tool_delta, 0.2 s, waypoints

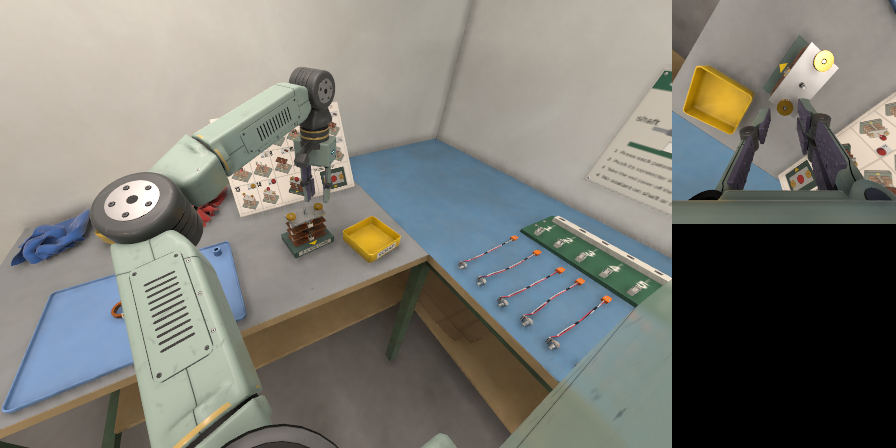R -47 367 548, 0 100 0, -94 0 34, 34. Base. Camera 1319, 0 65 76, 100 0 0

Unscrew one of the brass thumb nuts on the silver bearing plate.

R500500502500500500500 B500500500
